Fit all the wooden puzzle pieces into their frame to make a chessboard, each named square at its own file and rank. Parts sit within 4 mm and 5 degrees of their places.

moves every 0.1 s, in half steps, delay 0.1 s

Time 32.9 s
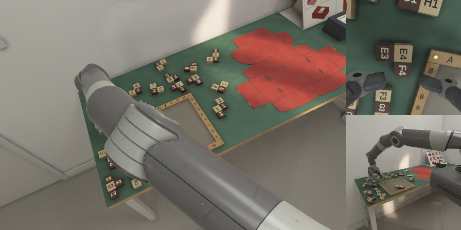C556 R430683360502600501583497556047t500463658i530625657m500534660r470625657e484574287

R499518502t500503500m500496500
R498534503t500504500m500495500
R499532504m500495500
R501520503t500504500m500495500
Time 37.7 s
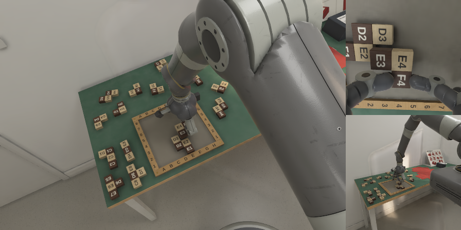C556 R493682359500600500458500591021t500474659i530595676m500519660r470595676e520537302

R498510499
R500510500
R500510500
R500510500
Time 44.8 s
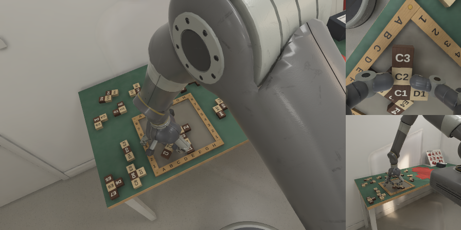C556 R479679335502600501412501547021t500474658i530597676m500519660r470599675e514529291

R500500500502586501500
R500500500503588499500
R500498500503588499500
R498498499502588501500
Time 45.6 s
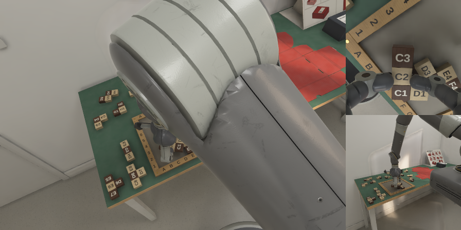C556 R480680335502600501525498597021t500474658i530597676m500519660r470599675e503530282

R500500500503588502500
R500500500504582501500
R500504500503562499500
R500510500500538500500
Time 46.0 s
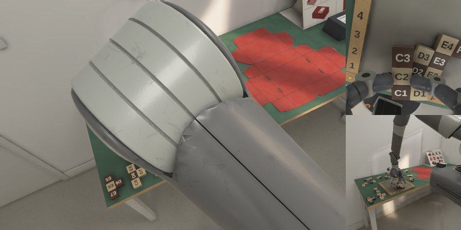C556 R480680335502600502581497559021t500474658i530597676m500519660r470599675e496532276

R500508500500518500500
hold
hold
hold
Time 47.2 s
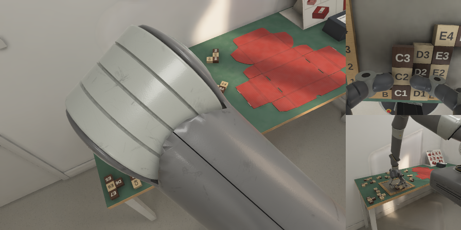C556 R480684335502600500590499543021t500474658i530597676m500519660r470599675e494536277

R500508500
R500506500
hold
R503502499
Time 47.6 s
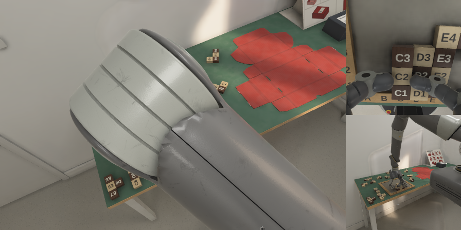C556 R480686335502600500590499543021t500474658i530597676m500519660r470599675e493537278

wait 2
R500500500
hold
Rt500507497i500499500m500490495r500499500
R500500500t500503499m500496498
R500502500t500499500i500501500m500501500r500501500
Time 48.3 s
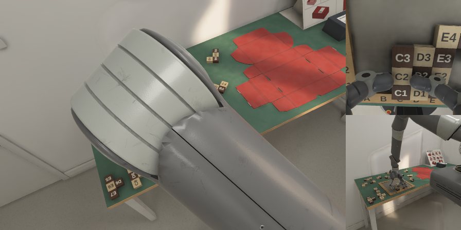C556 R480686335502600500590499543021t500474658i530596676m500519660r470599675e493538278

Rt500498500i500501500m500502500r500501500
Rt500496500m500504500
R500486500t500493500i500507496m500509500r500507496e498492489
R500470500t500489500i500515491m500513500r500513492
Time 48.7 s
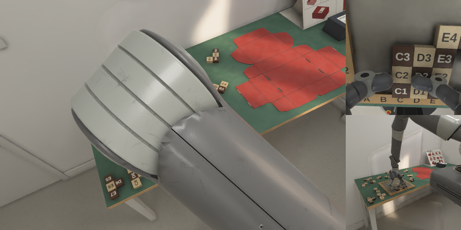C556 R480687335502600500590499543025t500473658i530598676m500521660r470600675e493538278

R481466500t500492500i500516490m500511500r500518488
R458470502500498500500i500516489r500516488
R428480501501496498500i500513490r500510492
R405490503501496498500i500510492r500507494
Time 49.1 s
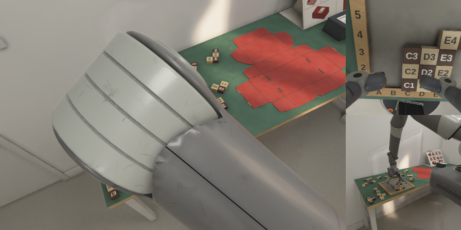C556 R474679335501600500590499543046t500464658i530616664m500534660r470618662e492535274

R395498503500496500500i500506495r500505496
R392506504500496500500
R398512503502496501500t500501500
R406518501502496501500i500501499
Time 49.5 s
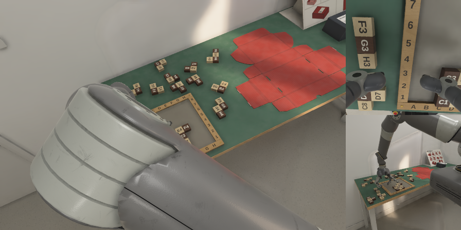C556 R450680336503600500589498546048t500463658i530624658m500534660r470624657e484544269

R427520502
R447520504502498501500r500501499
R472512503
R491504499
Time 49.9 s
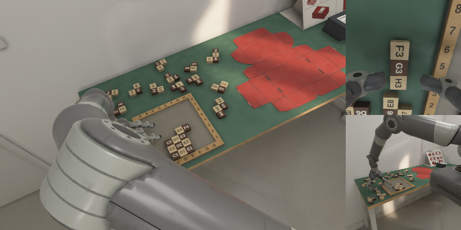C556 R436684336503600501588497548047t500464658i530624657m500534660r470623658e478556269

Rr500502498
hold
Rt500501500m500497500r500502498
R499508502t500504500m500495500
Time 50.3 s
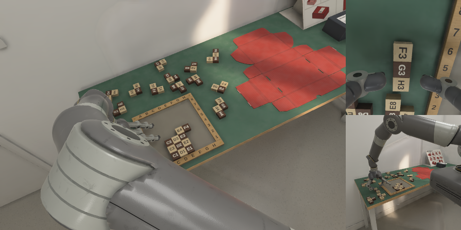C556 R435684336502600501588497548047t500464658i530624657m500534660r470623659e478556269

R497520505m500495500r500502498
R498524503m500495500
R499520502t500506500m500495500
R500512500m500495500
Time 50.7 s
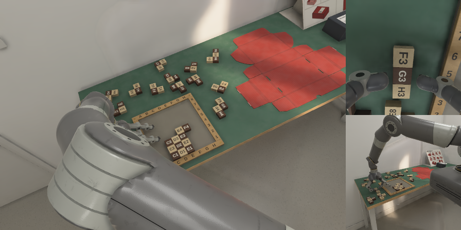C556 R435688337502600501588497548039t500467658i530624657m500529660r470622659e477559270

R500504500t500505500m500495500
Rt500504500m500495500
Rm500495500
Rt500503500m500495500
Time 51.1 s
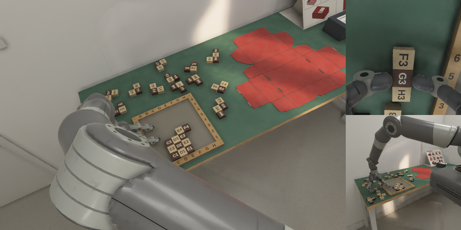C556 R435689337502600501588497548027t500472658i530624657m500523660r470622659e477560270

Rt500504499m500495500
Rt500504499m500495500
Rt500500499m500498499
Rt500503498i500497503m500494497r500501499
Rt500505496i500493506m500490494r500496503
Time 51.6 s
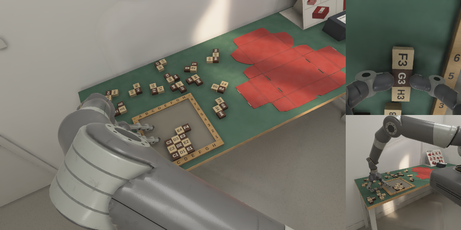C556 R435689337502600501588497548021t500474659i530624657m500519661r470622659e477560270

R500492500t500507497m500489494r500493506
R500480500t500508497i500492506m500488494r500492506
R500468500i500492506r500494504
R503460499t500508496i500492506r500495503
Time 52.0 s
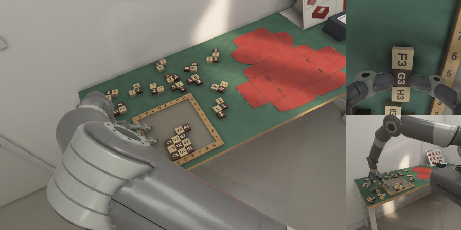C556 R435686337502600501588497548021t500474659i530616664m500519660r470613667e477559270

R521460504500488500500i500492505r500494504
R543464511500472500500i500492505r500492505
R557474515498466499500i500492505
R558484517498464499500i500492505
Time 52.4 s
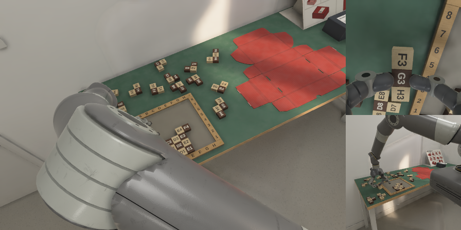C556 R441678338502600502580497560021t500474659i530606671m500519661r470605672e481550270

R557492515500464500500
R557496515500466500500r500498501
R557498515498466499500
R557500515498466499500
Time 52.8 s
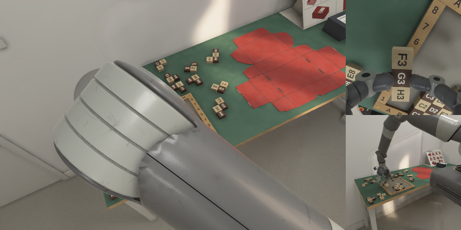C556 R454676342501600502561497579021t500474659i530600675m500519661r470602674e488542275

R557500515498466499500r500498501
R557498515500466500500
R558500514500464500500
R555500514500466500500
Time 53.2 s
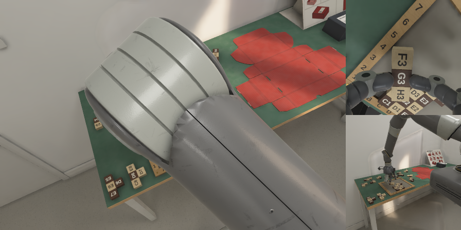C556 R466677345501600502536498593021t500474659i530600675m500519661r470600674e496537281

R557500515500466500500
R557498515500466500500
R557498515498466499500r500498500
R555500514498464499500
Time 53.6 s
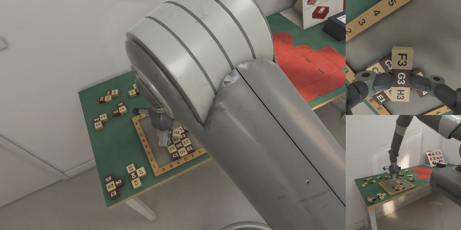C556 R479677349500600503510497599021t500474659i530600675m500519661r470600675e505533287

R557502515500464500500r500498501
R558504514500466500500r500497501
R557508515500466500500
R555512514500466500500
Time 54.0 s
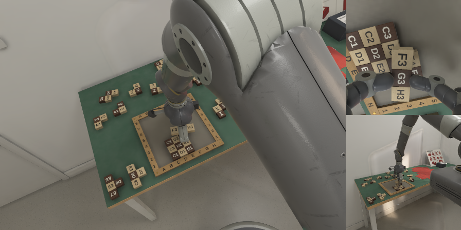C556 R492677352499600502482498598021t500474659i530600675m500519661r470596676e514531293

R551514514500470500500
R545514512500474500500
R529510507500482500500
R514506504500490500500
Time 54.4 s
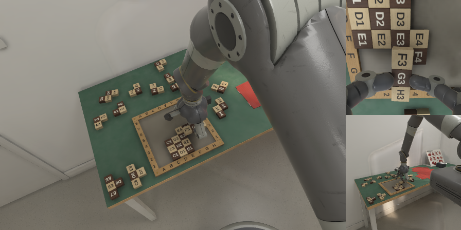C556 R501680355499600502462497592021t500474659i530600675m500519661r470595676e523531299

R506502502
hold
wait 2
R500502500
R500506500498498499500
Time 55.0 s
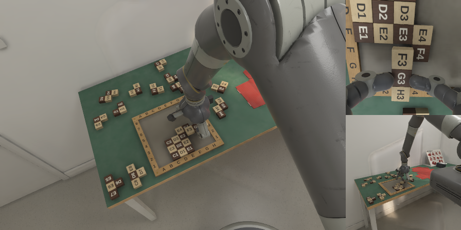C556 R503681355499600502458497591021t500474659i530600675m500519661r470595676e525531300

R500510500496498499500
R500512500496500499500
R500510500
R500510500
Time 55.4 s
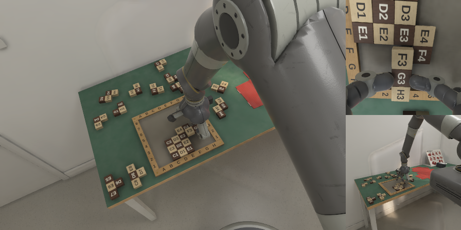C556 R503683355499600500457500590021t500474659i530600675m500519661r470595676e525534302

R498510499
R499510502
R499510502
R500510500
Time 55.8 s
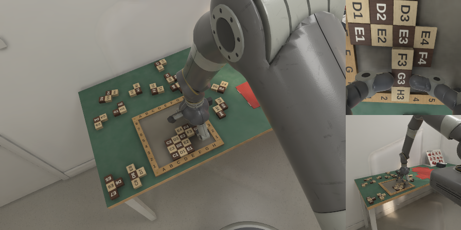C556 R503685356499600500457500590021t500474659i530600675m500519661r470595676e524535303

R500508500
hold
hold
R502502501t500507497m500489495
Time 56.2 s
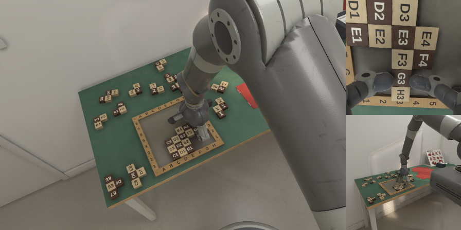C556 R503687356499600500457500590021t500474659i530600675m500519661r470595676e524536303

Rt500503499m500495498
R500502500t500499500m500501500
R500498500t500498500m500502500
R500484500t500497500m500504500
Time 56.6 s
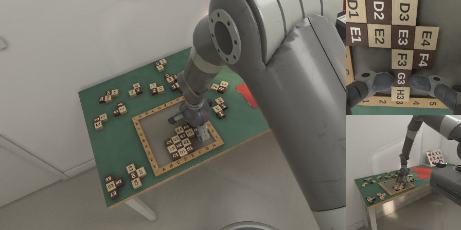C556 R503687356499600500457500590022t500474659i530600675m500519661r470595676e524537303

R499470502500498500500t500495500m500505500
R492464512500484500500t500490501i500511493m500512500r500513493
R483468522500468500500i500514491m500512500r500520489
R473478537500452500500t500494500i500515490
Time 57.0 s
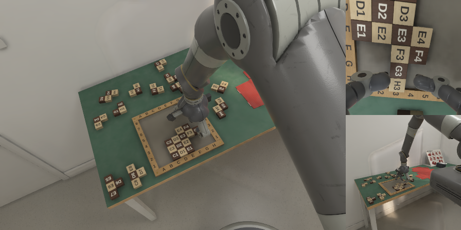C556 R502681357499600500449499586036t500467659i530604672m500527661r470601673e525533302

R467484548500438500500i500515489r500514490
R462490551502430501500t500499499i500512491r500511491
R463496553502430501500i500508493r500509493
R463500553502430501500
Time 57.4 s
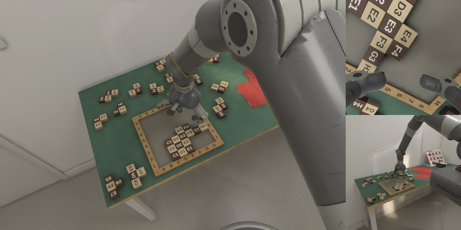C556 R494678368499600500414499552047t500464658i530622660m500534661r470620660e528537306

R463502553502432501500i500502498m500500499r500503498
R466506549501436503500
R467512543501442503500
R475516534502454501500
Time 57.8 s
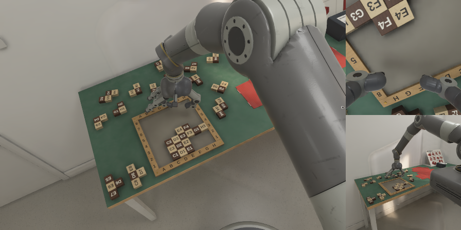C556 R486679379498600500400498503047t500464658i530625657m500534660r470625657e529548312

R482516524502468501500
R491508513502484501500
hold
hold
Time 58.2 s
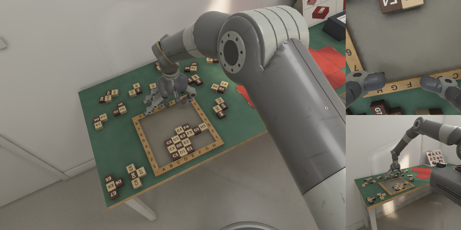C556 R483681384498600499402498482047t500464658i530625657m500534660r470625657e529556316

hold
R500500500500500500500 B501500500
B508500502
B522500506
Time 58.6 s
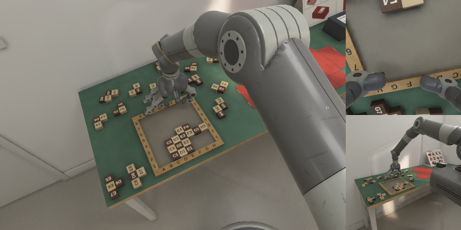C556 R483681384497600500402497482047t500464658i530625657m500534660r470625657e529556316

B536500511
B547501514
B554501516
B556501516
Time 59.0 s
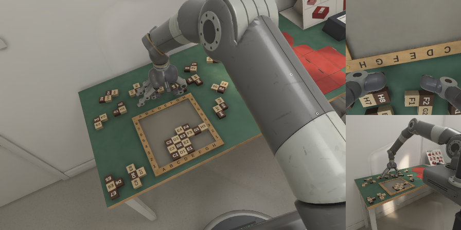C556 R472681397497600500402497478047t500464658i530625657m500534660r470625657e522556329

B553501515
B546501513
B534500509
B520500505
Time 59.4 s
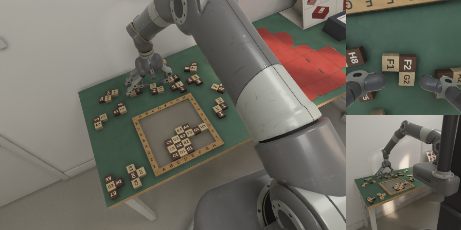C556 R457681414498600499403497474047t500464658i530625657m500534660r470625657e510556349

hold
hold
hold
hold
